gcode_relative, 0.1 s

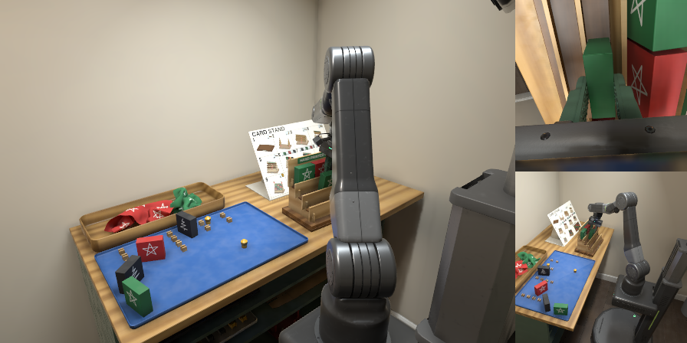R 480 -396 159, 16 -1 -99, 98 -7 16, 26. Base. Camera -268 495 618, 75 -56 -36, -60 -80 -2

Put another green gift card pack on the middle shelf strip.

G91 G1 X0.0 Y0.0 Z0.0 A0.0 B0.0 C0.0 S41.4
